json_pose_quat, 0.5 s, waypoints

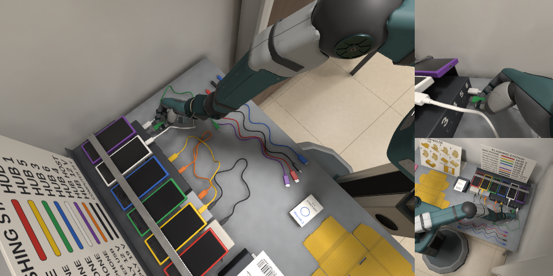R 590 477 48, 6 73 -68, 99 -10 -3, 3, tips 15 34 125, 16 60 126, 7 45 62. Base. Camera 258 502 719, 27 -16 -95, -64 -77 -5
{"arm": {"position": [0.590, 0.477, 0.048], "rotation": [0.276, -0.684, -0.611, -0.287], "gripper": 0.003, "thumb": [0.015, 0.034, 0.125], "index": [0.016, 0.060, 0.126], "middle": [0.007, 0.045, 0.062]}, "base": [0.000, 0.000, 0.000]}

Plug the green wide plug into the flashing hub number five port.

{"arm": {"position": [0.591, 0.486, 0.043], "rotation": [0.277, -0.681, -0.614, -0.288], "gripper": 0.000, "thumb": [0.017, 0.046, 0.122], "index": [0.018, 0.049, 0.123], "middle": [0.006, 0.045, 0.063]}}
